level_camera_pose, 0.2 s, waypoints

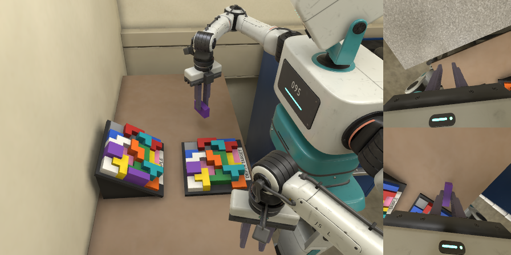R 45 669 869, 0 100 0, 85 0 53, 22. L 146 641 309, 0 100 0, -98 0 18, 31. Base. Camera 778, 1 67 74, 100 -1 0
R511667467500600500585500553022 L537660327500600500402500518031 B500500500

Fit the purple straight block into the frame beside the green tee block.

R513667456500600500575500566014
